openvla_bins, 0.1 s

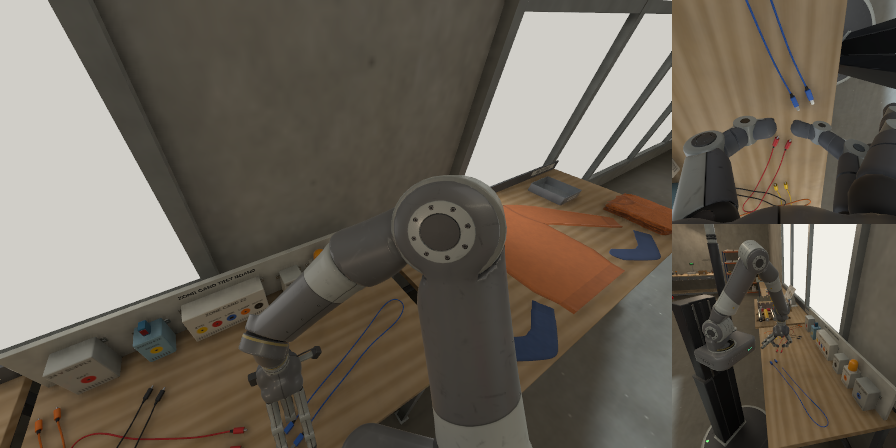R -126 439 645, 3 81 59, 36 54 -76, 17, tips 0 -21 158, 30 125 157, 0 19 160, -30 125 157. Base. Camera 899, 0 -77 -64

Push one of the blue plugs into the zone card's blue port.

128 142 129 127 110 113 28 128 128 128 128 128 128 128 128 128 128 128 128 128 128 128
